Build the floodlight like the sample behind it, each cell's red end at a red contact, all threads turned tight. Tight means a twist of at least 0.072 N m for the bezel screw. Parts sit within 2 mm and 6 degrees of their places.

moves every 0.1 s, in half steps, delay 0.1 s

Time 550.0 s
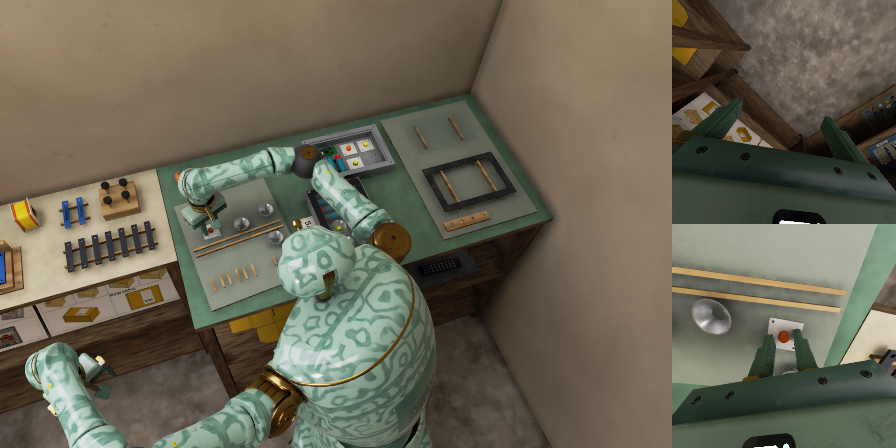C557 R428831451500600501431501428026e496781477 L378818331501600500444501417110e429750281

hold
R501500498
R501500498500500500483
hold
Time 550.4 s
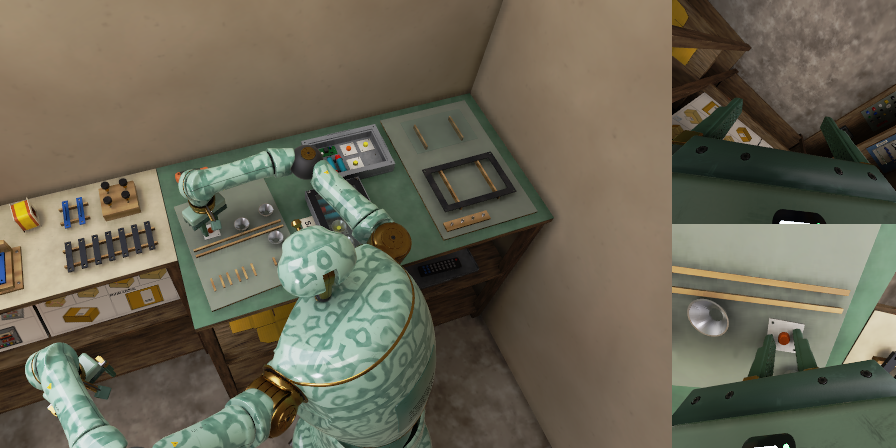C557 R428832451500600501431501428024e496781477 L378817331501600500444501417110e429750281

hold
hold
hold
R501500498500500500504
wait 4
R502474501
R505448504498498499500
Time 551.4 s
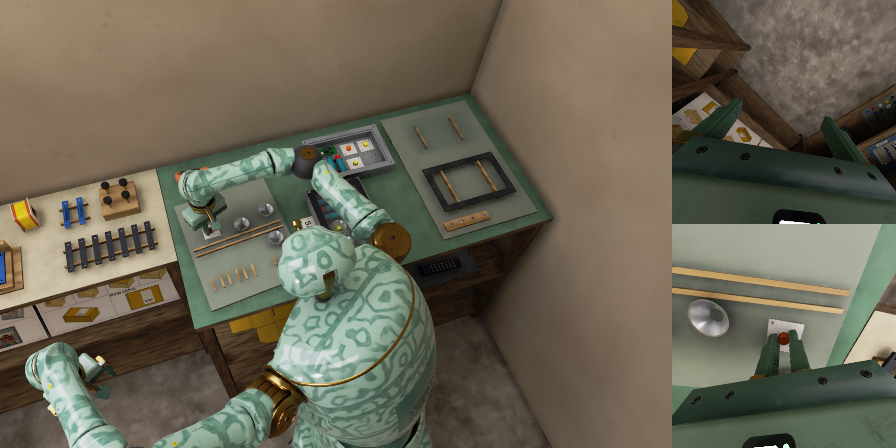C557 R428832451500600501431501428015e496781477 L378817331501600500444501417110e429750281

R516430524499492502500
R530430547500484500500
R548444579500474500500
R563460599500468500500
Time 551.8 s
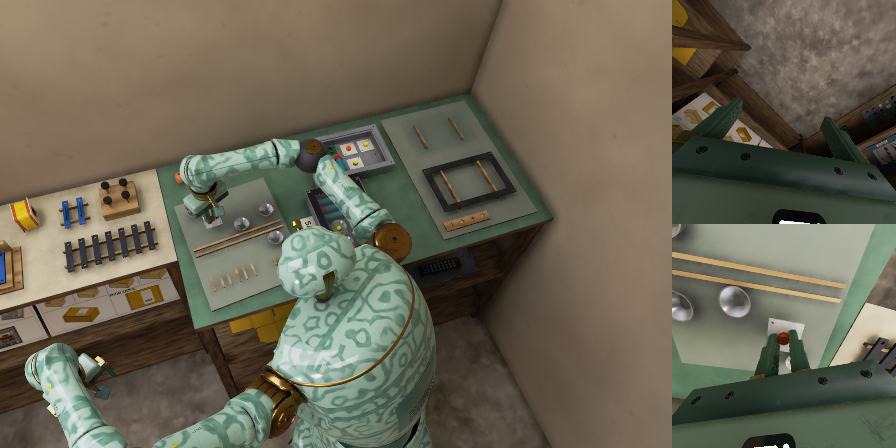C557 R431820456500600501435501424015e500775478 L378817331501600500444501417110e429750281

R572480610500464500500
R578492609500462500500
R582500607501460498500e576530544
R587500604501460498500
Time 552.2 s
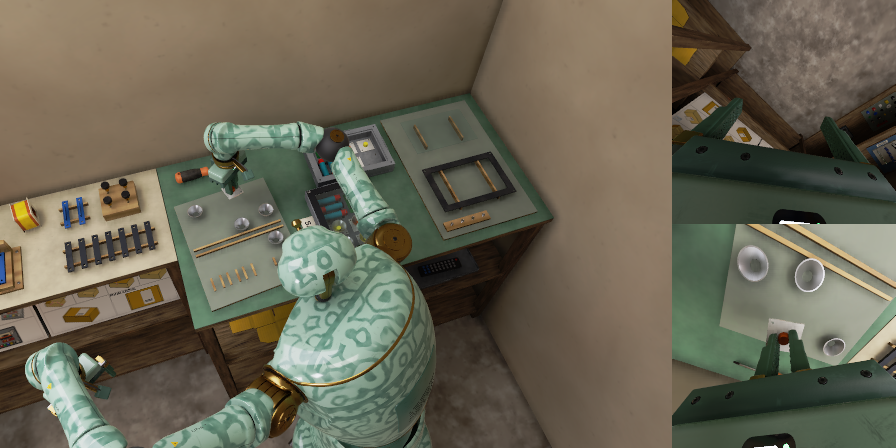C557 R444815478500600500456500410015e515776489 L378818331501600500444501417110e429750281

R592500598501460498500
R598500592503458500500
R605500583503458500500
R612500575501458498500
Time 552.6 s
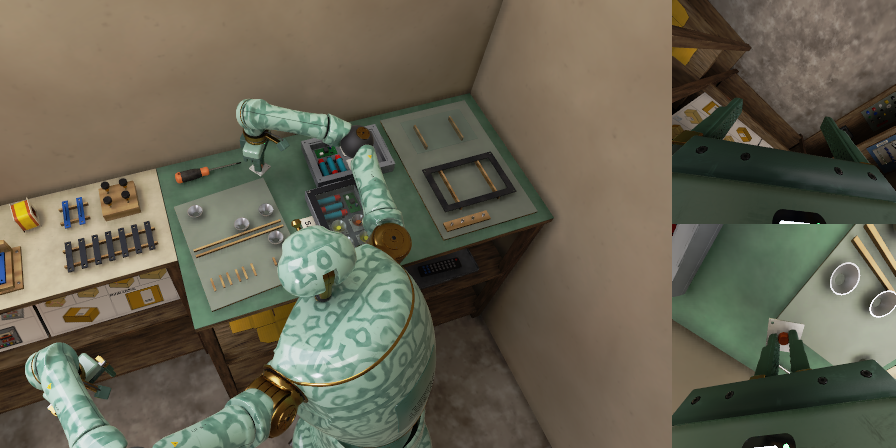C557 R463815499500600501484501401015e532782496 L378817331501600500444501417110e429750281

R618500565500458500500
R625500555500456500500e609506499
R629500543501458498500
R630500533501458498500
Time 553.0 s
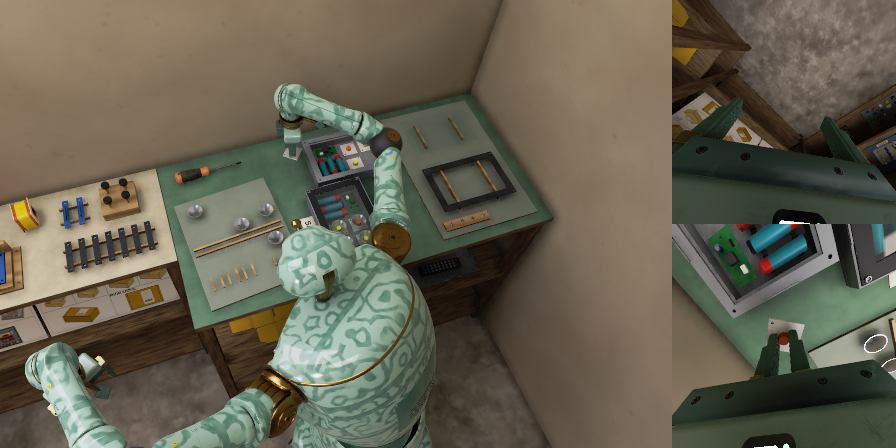C557 R487815514499600501515501401015e554785498 L378818331501600500444501417110e429750281

R632502524501460498500
R635502518500460497500
R636502511500462497500
R633506509500462500500
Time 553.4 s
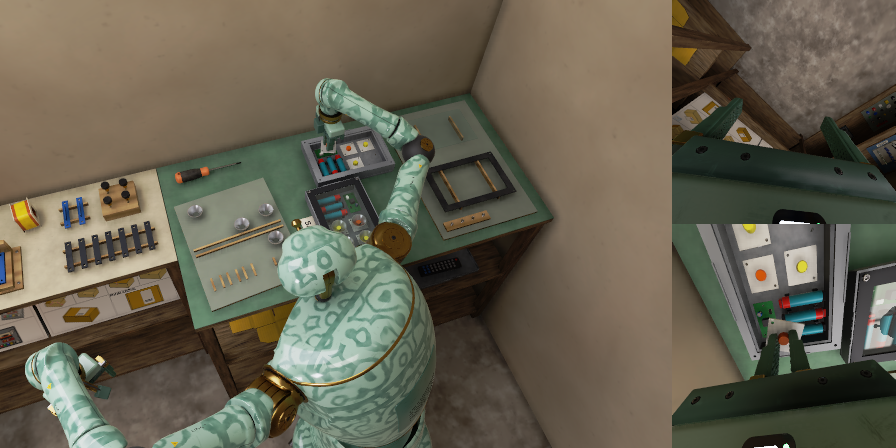C557 R514815520500600501543501410015e576789494 L378818331501600500444501417110e429750281

R622518505500466500500
R607530502501470498500
R579532500501478498500
R554524499500486500500
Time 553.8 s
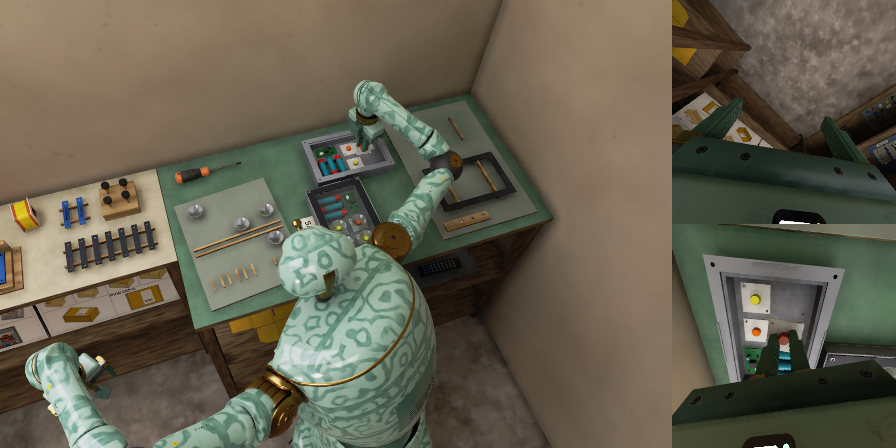C557 R539819522500600501564501423015e595792484 L378817331501600500444501417110e429750281

R528514498498492499500e521500481
Re509494492
R503500500501500498500
R500498500
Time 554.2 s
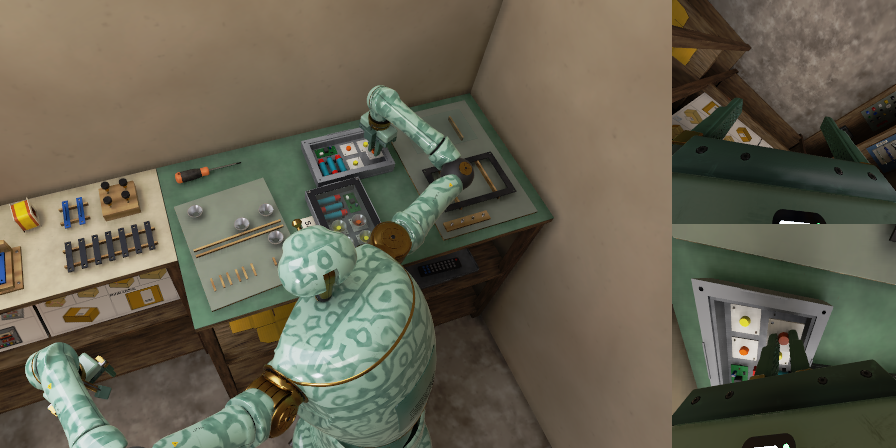C557 R546822522500600501570500428015e601793480 L378817331501600500444501417110e429750281

hold
hold
R500504500
R500508500
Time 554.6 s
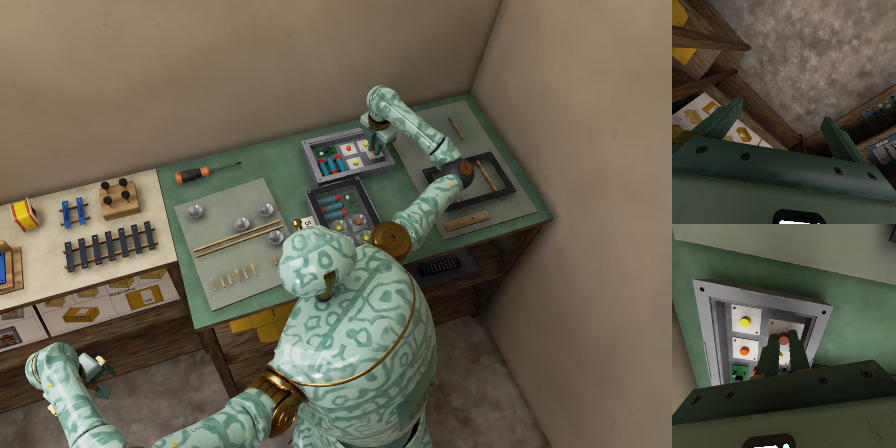C557 R546822522500600502569501428015e601793480 L378817331501600500444501417110e429750281

R500510500
R501510498
R500510497
R498510499
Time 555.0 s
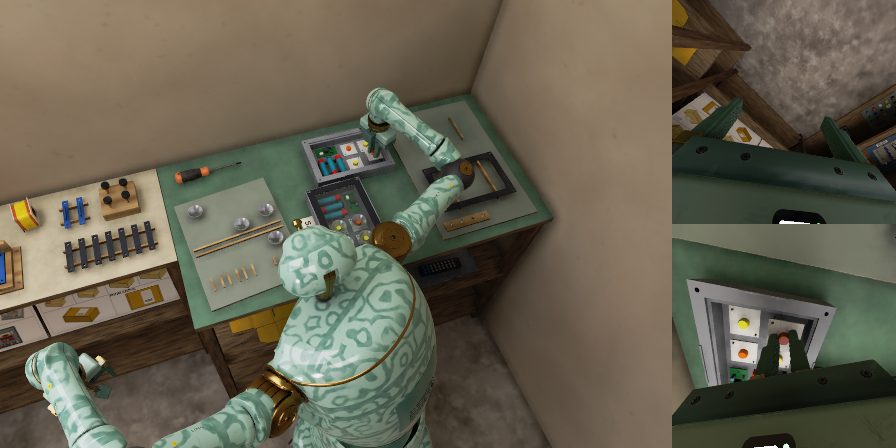C557 R546825522500600501569501428015e601793479 L378817331501600500444501417110e429750281

R500510500
R500512500
R501512498
R501510498
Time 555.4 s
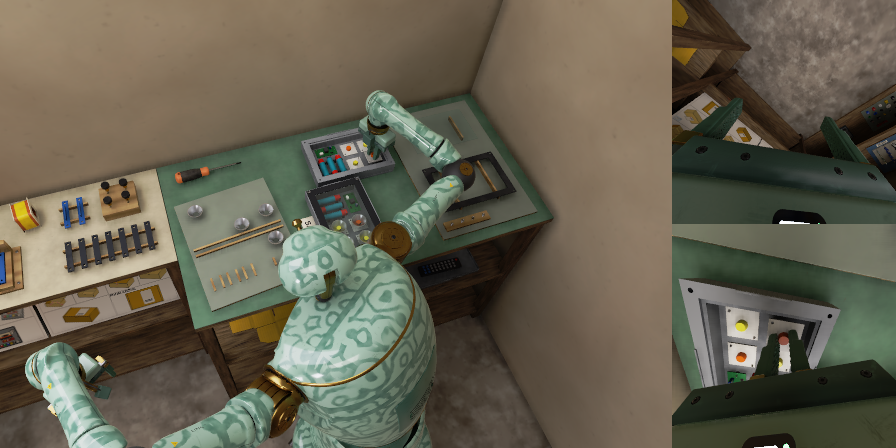C557 R546827522500600501569501428015e602793479 L378817331501600500444501417110e429750281

R500510500
R500510500
R501510498
R503510500
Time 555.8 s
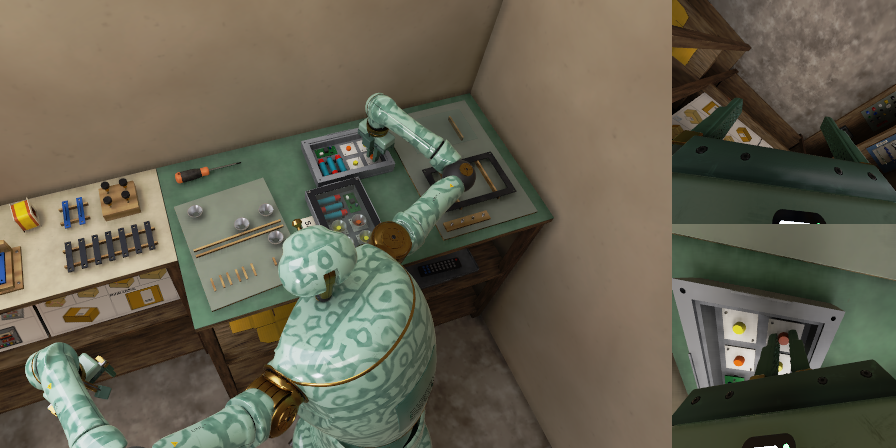C557 R546830522500600501569501428015e602794479 L378817331501600500444501417110e429750281

R503510500
R500510500
R500506500
hold
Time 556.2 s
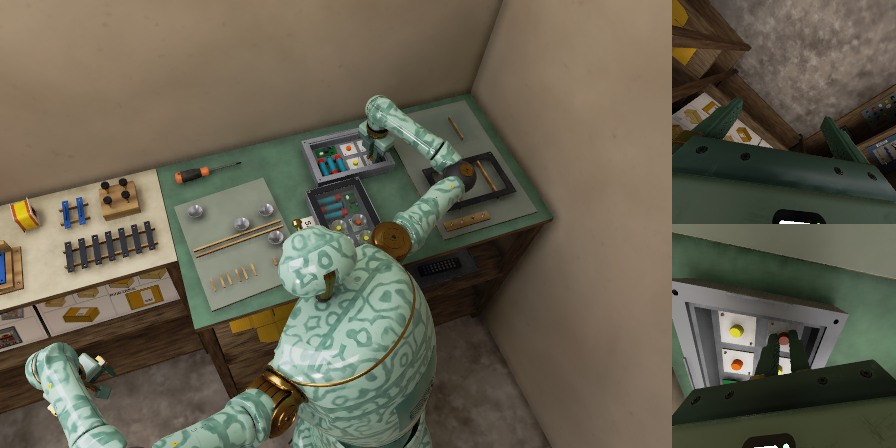C557 R546831522500600501569501428015e602794478 L378817331501600500444501417110e429750281

hold
R500500500
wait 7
R500500500500500500510
R500500500500500500505
hold
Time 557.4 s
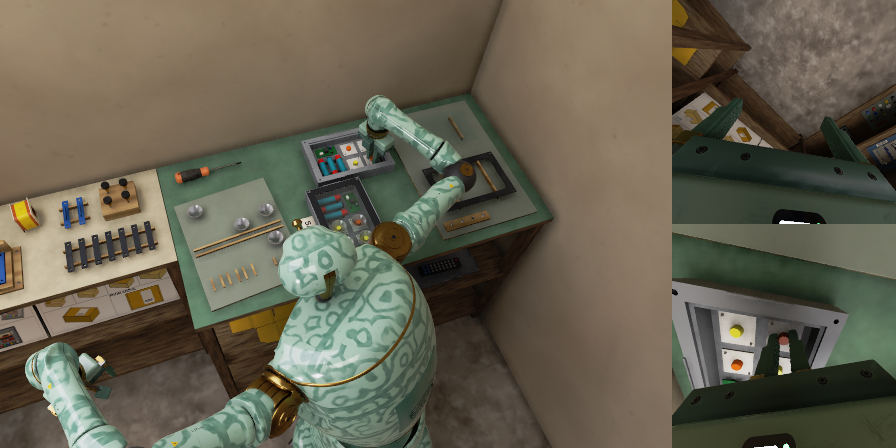C557 R546831522501600501569500428019e602794478 L378817331501600500444501417110e429750281

hold
hold
R501482498
R501460498
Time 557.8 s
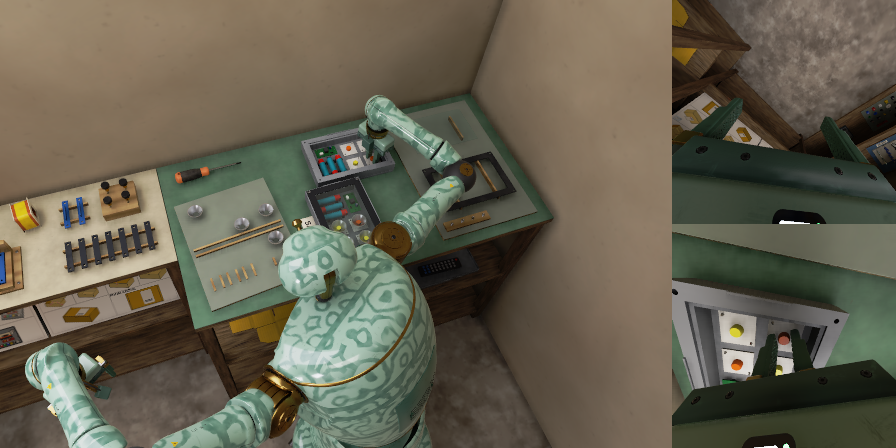C557 R546831522501600501569500428020e602794478 L378817331501600500444501417110e429750281

R491448498
R477450496500502500534
R447460491500508500500
R412472485500512500500
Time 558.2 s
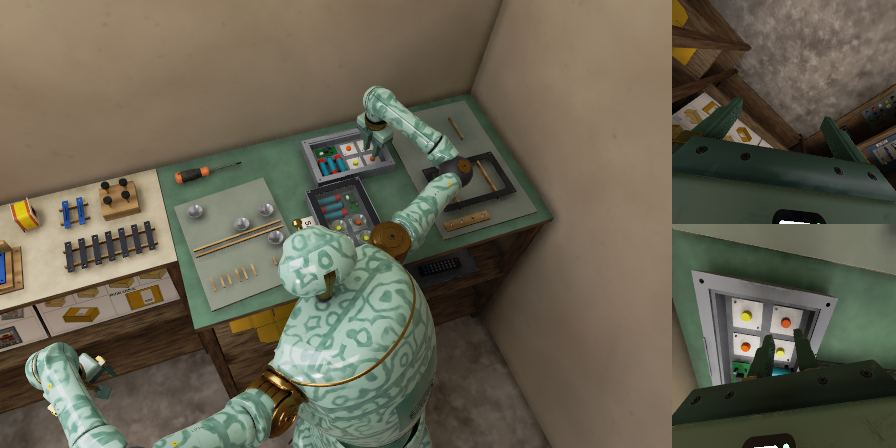C557 R543821521500600501568501427043e600792481 L378817331501600500444501417110e429750281

R386484479500516500500
R374492471500518500500
R374496463499518502500
R375498455499520502500e408490539
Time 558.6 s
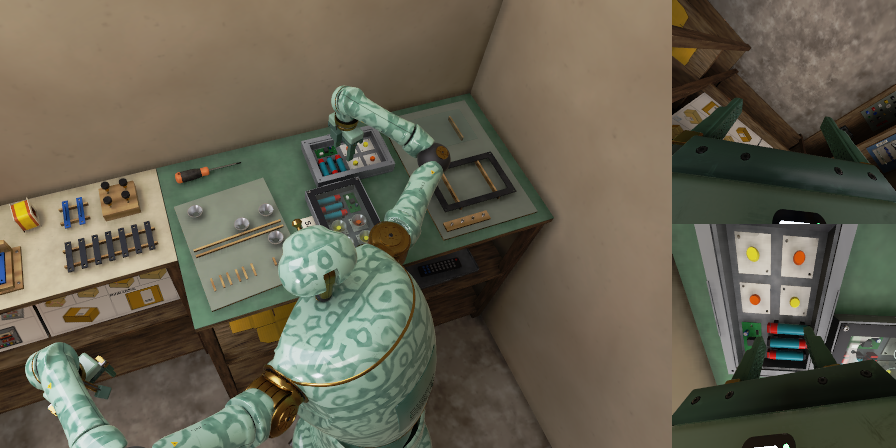C557 R519818516501600502559501420054e585790490 L378817331501600500444501417110e429750281

R380498444500522500500
R387496429500522500500
R398498413499522502500
R413498399499522502500
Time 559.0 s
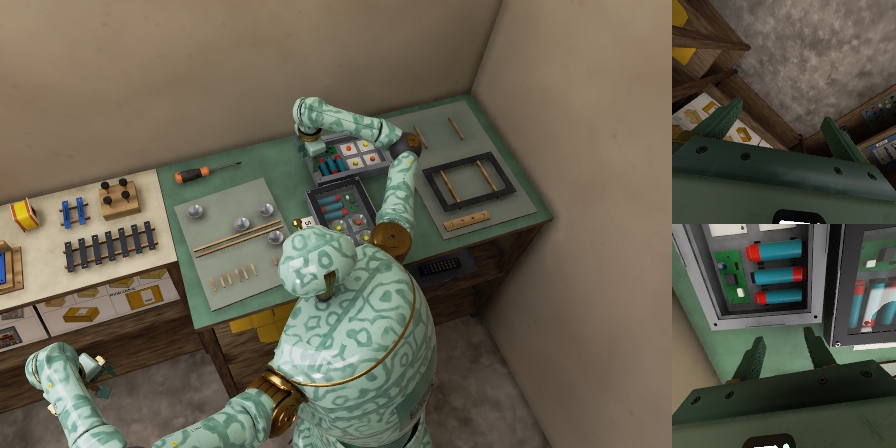C557 R494818502501600501546501411054e565788497 L378817331501600500444501417110e429750281

R429498386499522502500
R443498377499520502500
R456500373499520502500
R466500371499520502500
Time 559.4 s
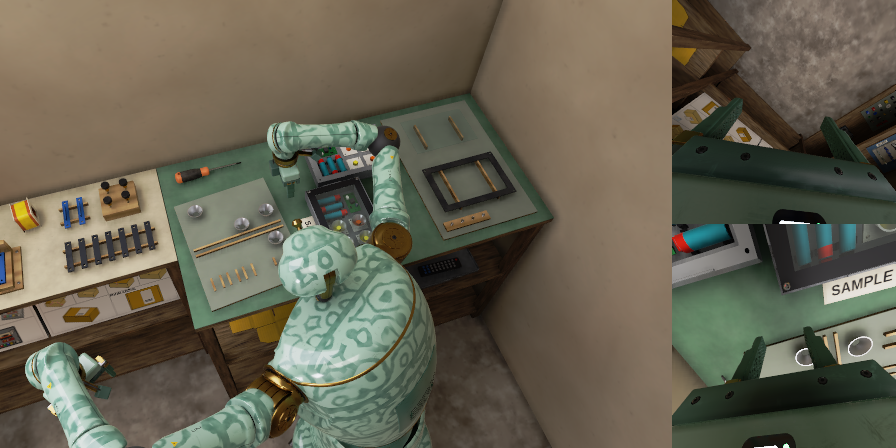C557 R480818478501600501533501405054e549783498 L378817331501600500444501417110e429750281

R476500374499518502500
R483502382499516502500
R489504406499512502500
R492504430497508500500
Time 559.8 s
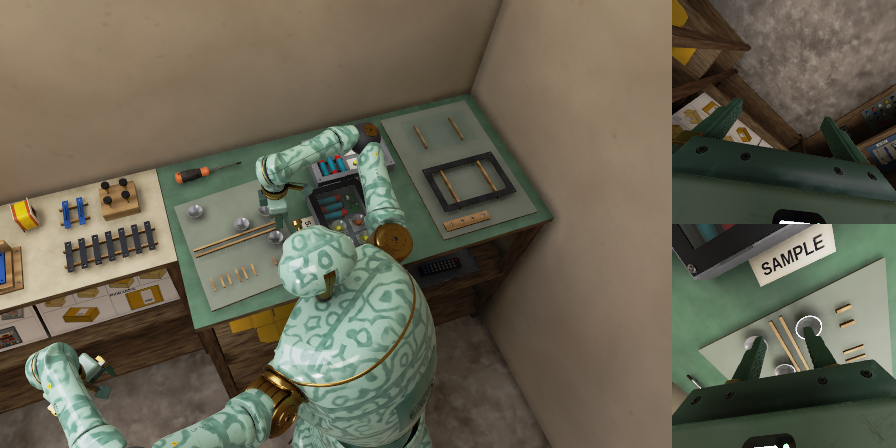C557 R476819453500600502520502402054e534777496 L378817331501600500444501417110e429750281

R497502461497506500500
R500500484
hold
hold
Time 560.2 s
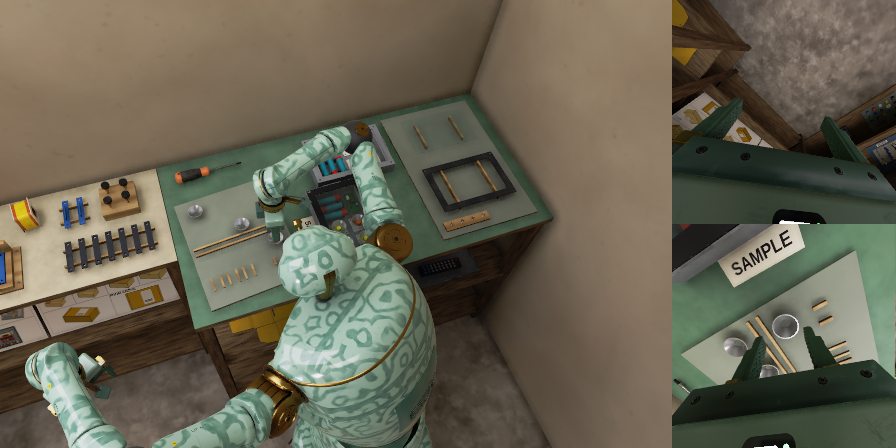C557 R475819446500600501517501401054e528774494 L378817331501600500444501417110e429750281

R500514497
R500532494501500498500
R501542496e492532506
R501540498e495536506
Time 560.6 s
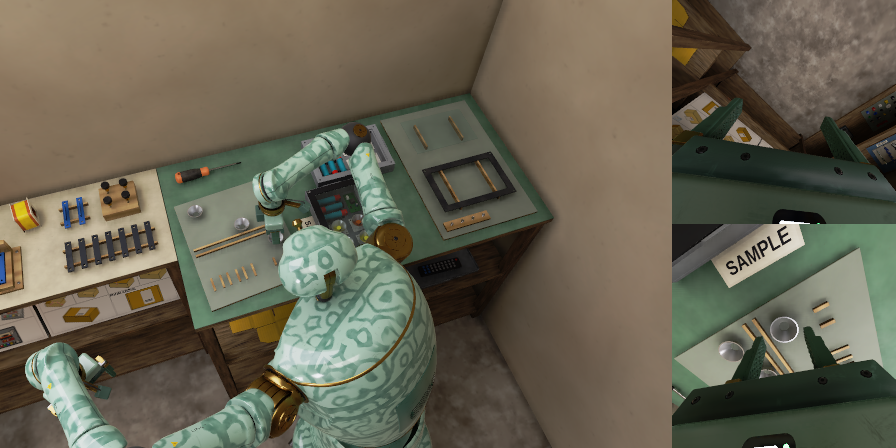C557 R475824445501600501517501401054e528776494 L378817331501600500444501417110e429750281

R502532501
R500520500
hold
hold
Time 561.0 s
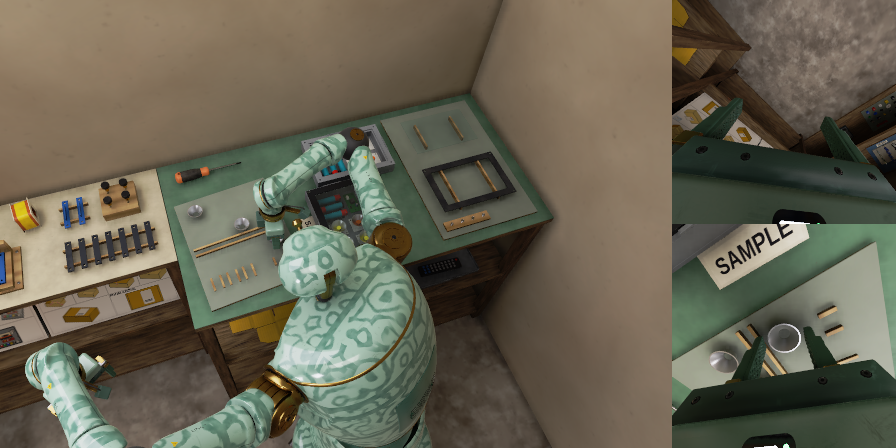C557 R475830445501600501517501401054e527782495 L378817331501600500444501417110e429750281

hold
R503498500500500500484
hold
hold
hold
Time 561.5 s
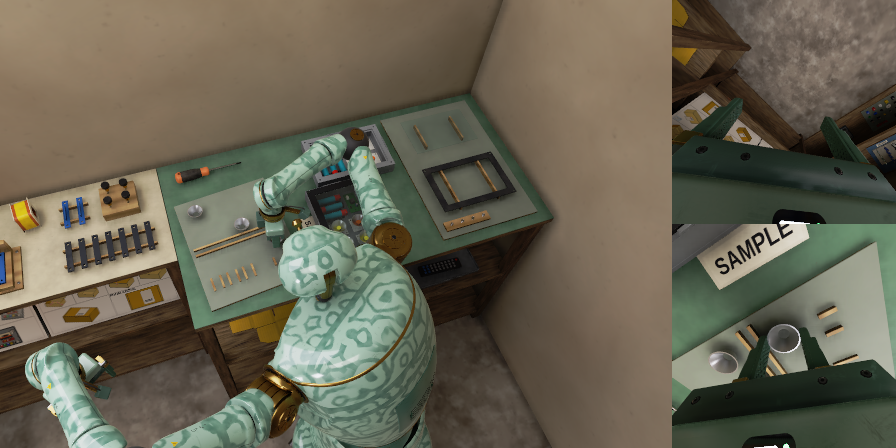C557 R475830445501600501517501401042e527782495 L378817331501600500444501417110e429750281

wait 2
R500476500
R502450504
R508438525499504502500
R517442551500510500500
